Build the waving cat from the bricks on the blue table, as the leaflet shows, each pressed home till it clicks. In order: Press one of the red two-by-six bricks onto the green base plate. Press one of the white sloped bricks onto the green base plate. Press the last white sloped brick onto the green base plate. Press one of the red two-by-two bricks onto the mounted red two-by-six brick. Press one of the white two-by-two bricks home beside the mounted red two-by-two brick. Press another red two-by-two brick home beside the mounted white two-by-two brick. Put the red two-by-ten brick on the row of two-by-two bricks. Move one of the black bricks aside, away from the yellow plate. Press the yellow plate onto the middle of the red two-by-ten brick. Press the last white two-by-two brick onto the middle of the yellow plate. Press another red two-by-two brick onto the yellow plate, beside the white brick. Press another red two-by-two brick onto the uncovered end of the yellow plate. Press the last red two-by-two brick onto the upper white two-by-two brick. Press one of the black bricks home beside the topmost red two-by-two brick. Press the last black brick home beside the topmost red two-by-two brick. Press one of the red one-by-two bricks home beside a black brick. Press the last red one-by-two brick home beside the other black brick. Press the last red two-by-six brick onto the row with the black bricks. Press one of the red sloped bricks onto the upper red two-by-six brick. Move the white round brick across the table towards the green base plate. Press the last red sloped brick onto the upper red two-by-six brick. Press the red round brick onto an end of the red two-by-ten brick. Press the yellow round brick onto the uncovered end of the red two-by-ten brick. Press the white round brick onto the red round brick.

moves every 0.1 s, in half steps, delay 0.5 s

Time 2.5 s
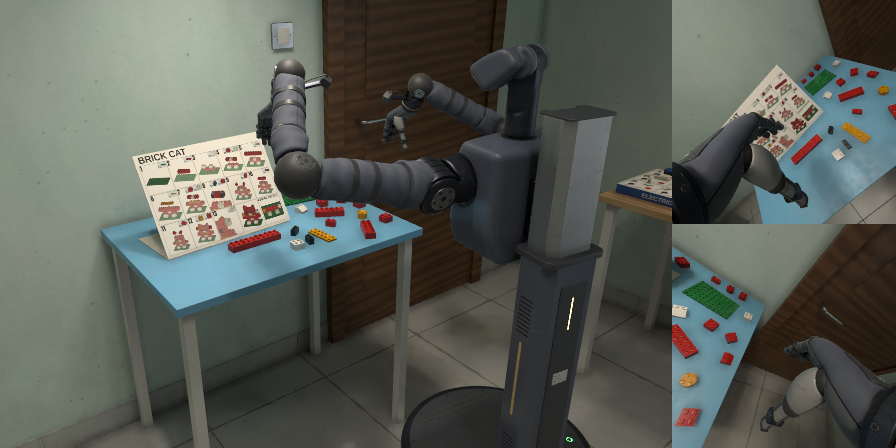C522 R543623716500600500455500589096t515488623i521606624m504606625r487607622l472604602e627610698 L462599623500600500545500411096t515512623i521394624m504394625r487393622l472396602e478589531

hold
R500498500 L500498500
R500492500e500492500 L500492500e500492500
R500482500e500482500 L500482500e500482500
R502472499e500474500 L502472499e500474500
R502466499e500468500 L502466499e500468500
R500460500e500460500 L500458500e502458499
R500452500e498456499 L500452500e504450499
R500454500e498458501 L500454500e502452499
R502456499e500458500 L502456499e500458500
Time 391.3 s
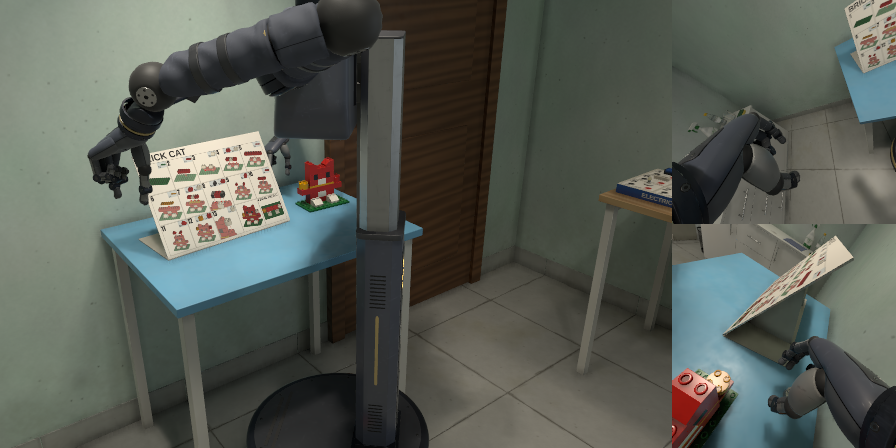C522 R447653731512598484422500438049t515514625i524579626m506579625r490541566l479539560e518587711 L408585495500600500588500452031t515485624i515422625m506457574r490460566l479460559e502513470

R484512511500536500500
R486512510500536500500
R486512510502538499500
R486514510502538499500
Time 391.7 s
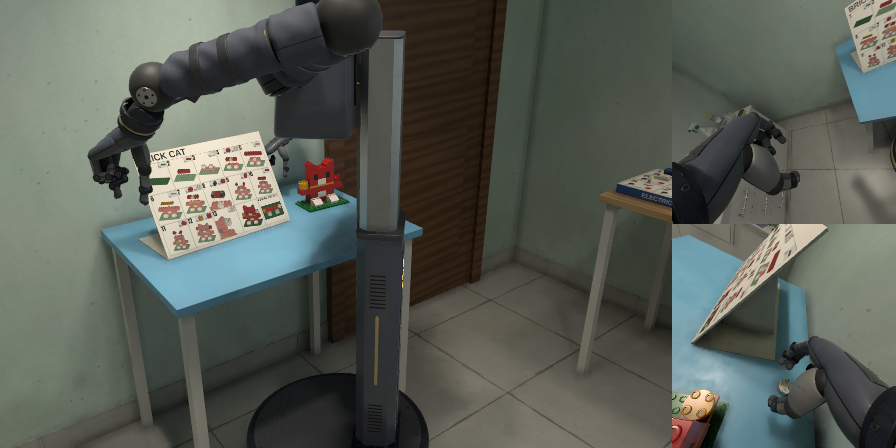C522 R443655734507598481407500463049t515514625i524579626m506579625r490541566l479539560e520590707 L408585495500600500588500452031t515485624i515422625m506457574r490460566l479460559e502513470

R488516508501538502500
R488516508501538502500
R490516507500538500500
R489518505500536500500
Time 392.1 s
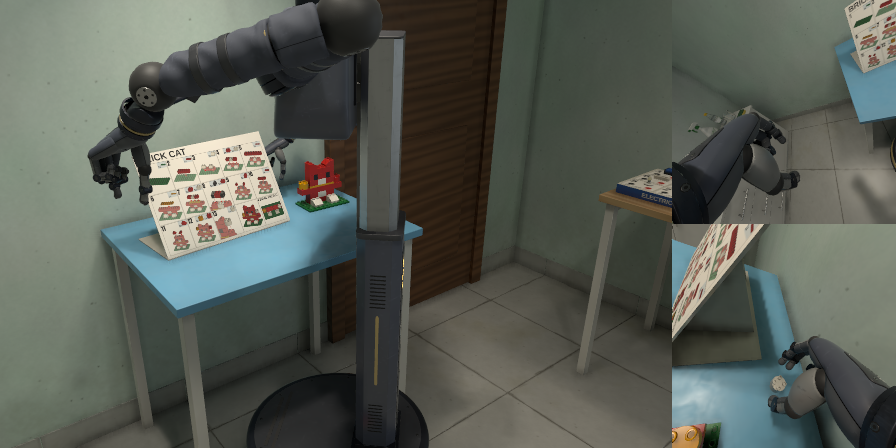C522 R440657736502598480400500491049t515514625i524579626m506579625r490541566l479539560e522593703 L408585495500600500588500452031t515485624i515422625m506457574r490460566l479460559e502513470

R493522504500528500500
R494524502502516499500
R497516503502508499500
R498506501
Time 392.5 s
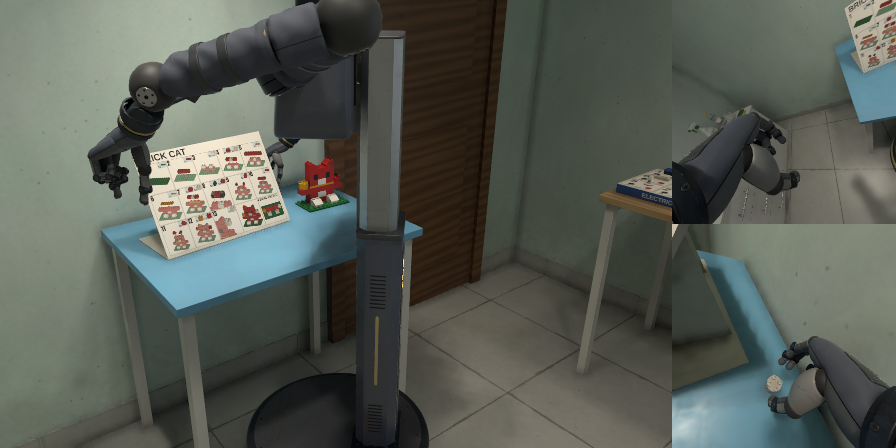C522 R437661738496598480402500520049t515514625i524579626m506579625r490541566l479539560e523597698 L408585495500600500588500452031t515485624i515422625m506457574r490460566l479460559e502513470

hold
hold
R504512499500496500500t500505500i500495500m500495500
R505524496500494500500
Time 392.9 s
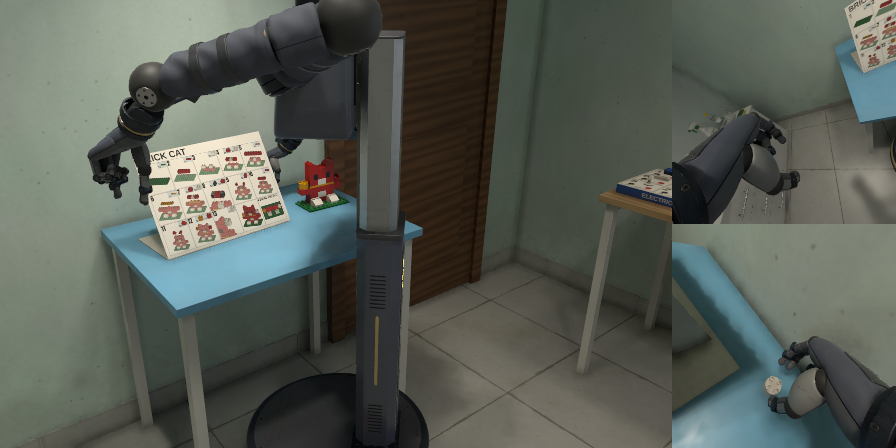C522 R435665739492598482408500540049t515515625i524579626m506579625r490541566l479539560e522600693 L408585495500600500588500452031t515485624i515422625m506457574r490460566l479460559e502513470

R503528497t500505500i500494500m500495500
R500528500t500505500i500494500m500495500
R500522500t500504500i500494500m500495500
R500514500t500505500i500494500m500495500
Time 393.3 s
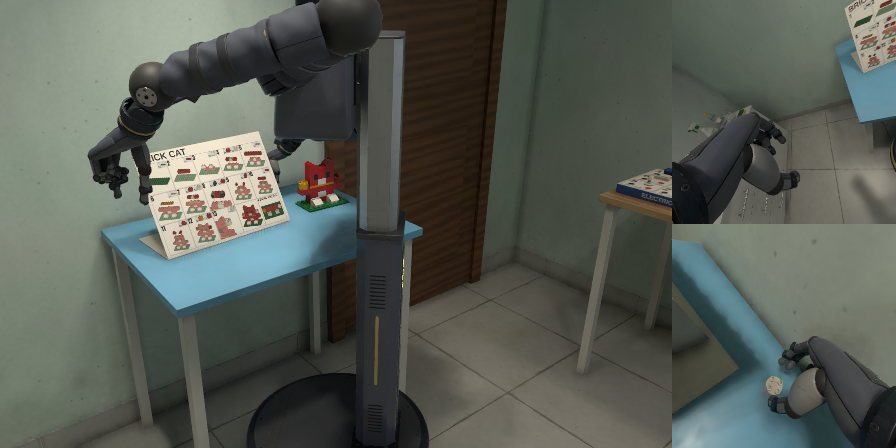C522 R435666739492598482409500541049t515515625i524579626m506579625r490541566l479539560e522601692 L408585495500600500588500452031t515485624i515422625m506457574r490460566l479460559e502513470

R500506500t500505500i500494500m500495500
Rt500505500i500494500m500495500
Rt500501500i500498500m500495500
R502496499t500504499i500497499m500499499
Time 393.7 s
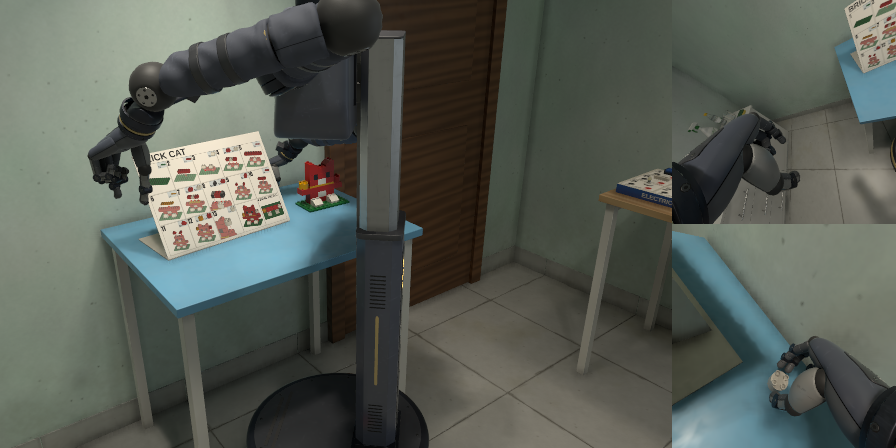C522 R435672739492598482408500538036t515521625i524571626m506572625r490541566l479539560e520602692 L408585495500600500588500452031t515485624i515422625m506457574r490460566l479460559e502513470

R502470501t501509497i499496498m500498498r500500498l500500498
R509440504500502500500t501514497i499494498m500496498r500500497
R535428515500510500500l501500497
R566432527500520500500r500500497
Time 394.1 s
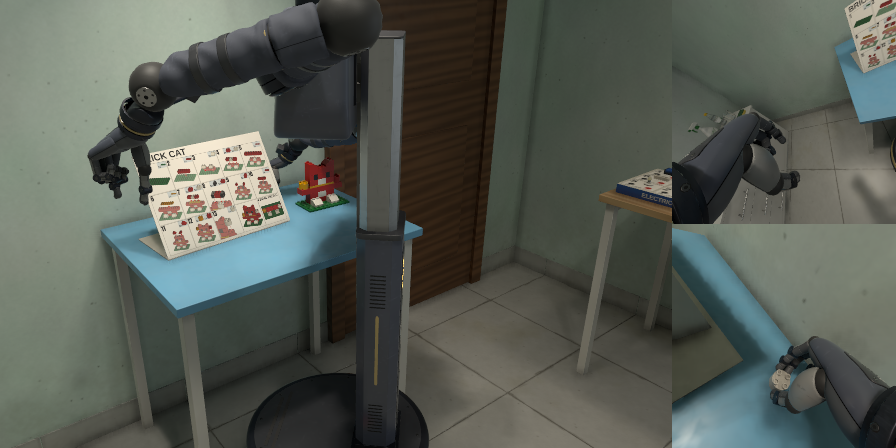C522 R435673739492598482408500538027t515524625i524566626m506567626r490541566l479539560e519602692 L408585495500600500588500452031t515485624i515422625m506457574r490460566l479460559e502513470

R585442534498524501500m500494498r500500497l501501498
R591452534498526501500i499493498l500500498
R595462533500526500500r500500497l500500498
R599468532500524500500
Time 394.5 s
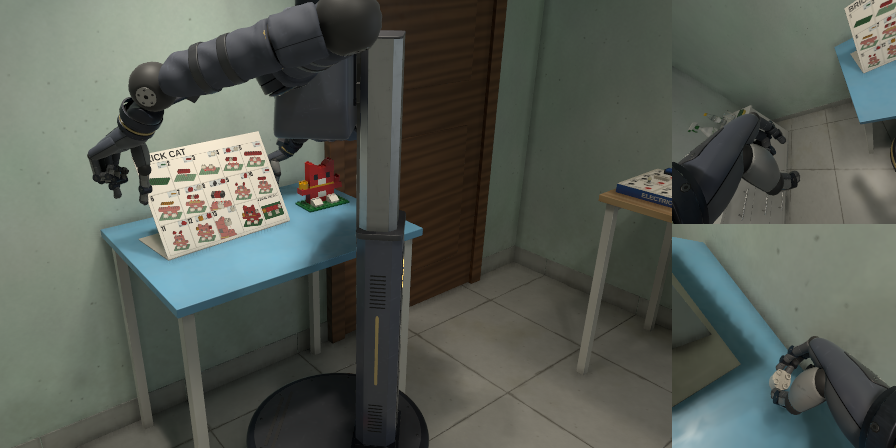C522 R437665740492598482408500540026t515526624i524565625m506567625r490540564l479539558e523600693 L408585495500600500588500452031t515485624i515422625m506457574r490460566l479460559e502513470

R603472525500524500500m500495498r500501497l500501498
R605474518499524498500
R606478507499524498500
R605482495500524500500t502512497r500501498l500501498e525500426
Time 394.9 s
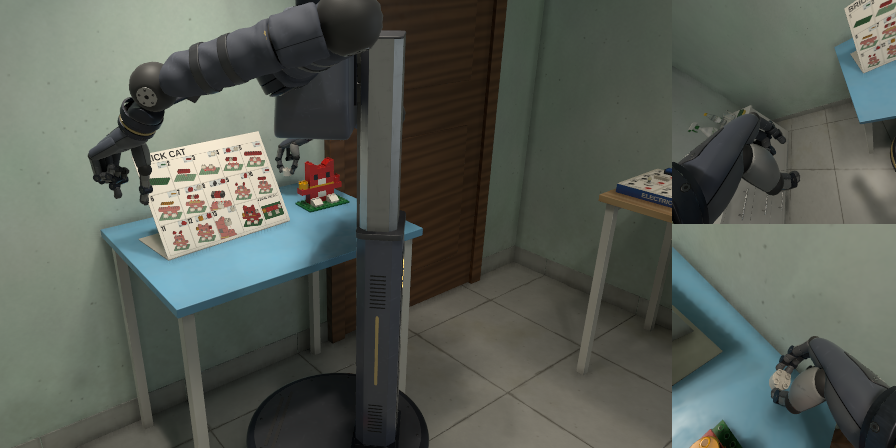C522 R455653747489598483417500556025t515526624i524565625m506567625r490540561l479540555e535594689 L408585495500600500588500452031t515485624i515422625m506457574r490460566l479460559e502513470

R599490474500524500500e518510410
R584498453500524500500
R550508450500516500500r499501499
R518518455500508500500
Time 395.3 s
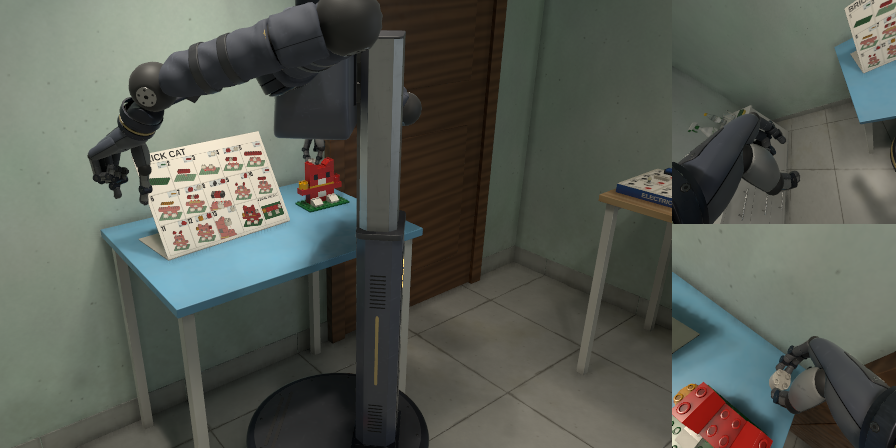C522 R478647752486598486429500570025t515526624i524565625m506566625r490541558l478541553e546588680 L408585495500600500588500452031t515485624i515422625m506457574r490460566l479460559e502513470

R501516475
hold
hold
hold
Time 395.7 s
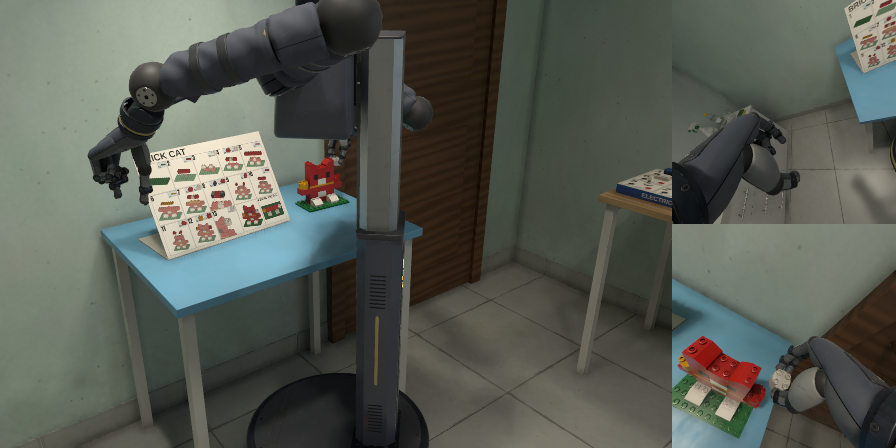C522 R498645745484598489443500582025t515526624i524565625m506566625r490542556l478541551e552587662 L408585495500600500588500452031t515485624i515422625m506457574r490460566l479460559e502513470

R499468498
R497438503500498500500
R481440528499486498500
R459460551500472500500e490500582
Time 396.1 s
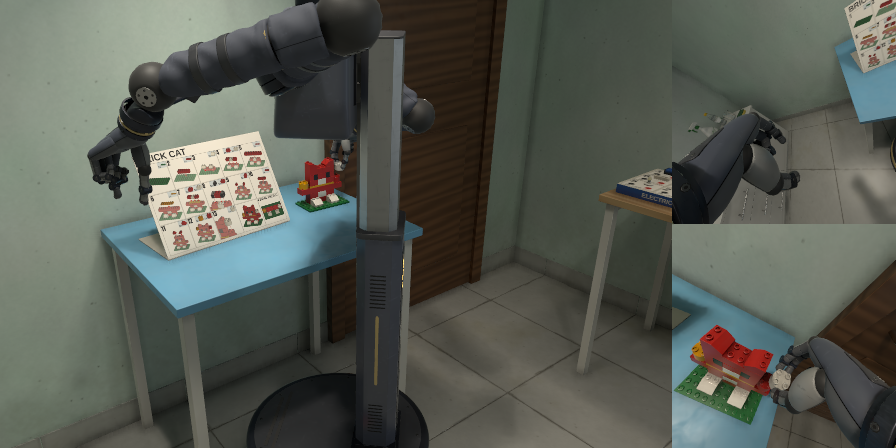C522 R498647741483598489444500583025t515526624i524565625m506566625r490542556l478542551e552588655 L408585495500600500588500452031t515485624i515422625m506457574r490460566l479460559e502513470

R432492553498464501500e463528590
R410520542498462501500e451532589
R401542526500462500500
R406552512502462499500
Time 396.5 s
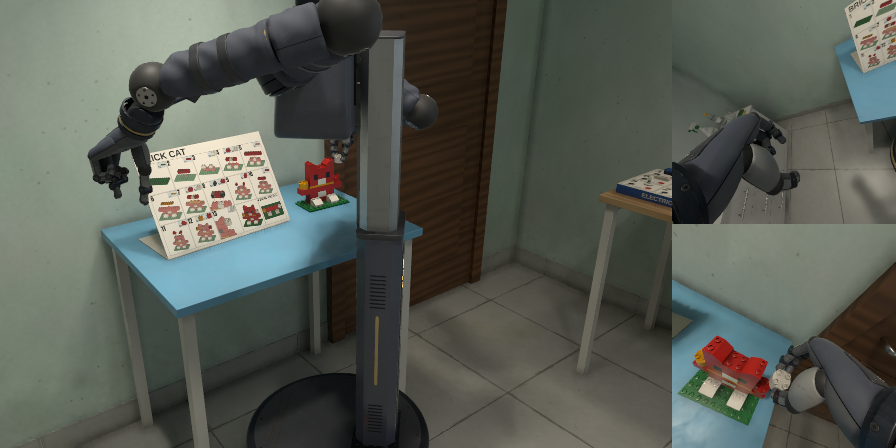C522 R498639741484598489443500582025t515526624i524565625m506566625r490542556l478542551e554585656 L408585495500600500588500452031t515485624i515422625m506457574r490460566l479460559e502513470

R418564505502462499500
R432572503500464500500
R455570503500474500500
R476558503501484502500
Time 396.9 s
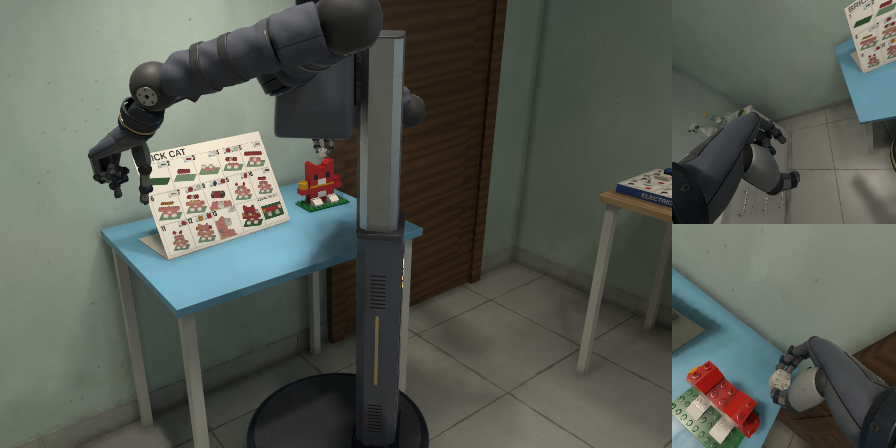C522 R482639751487598484423500564025t515526624i524565625m506566625r490542556l478542551e548588674 L408585496500600500588500452031t515485624i515422625m506457574r490460566l479460559e502513470

R490532501
R498508499
hold
hold
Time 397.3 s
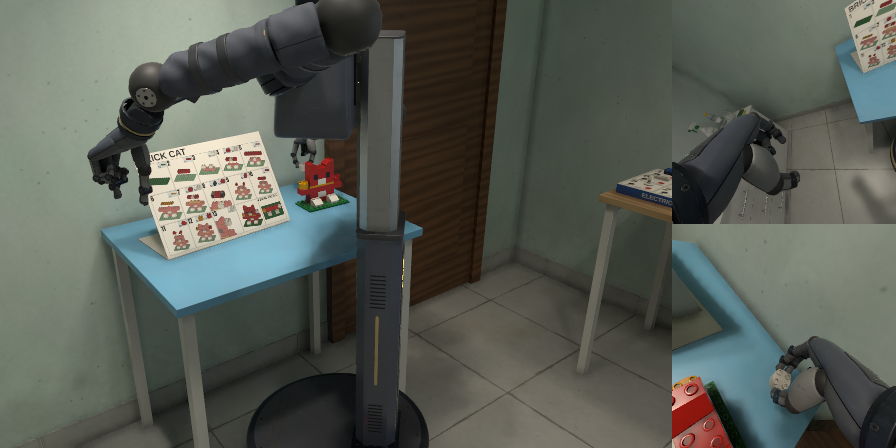C522 R465654752492598481408501540025t515526624i524565625m506566625r490542556l478542551e536593688 L408585495500600500588500452031t515485624i515422625m506457574r490460566l479460559e502513470

R500518500
R500536500
R500538500
R500532500
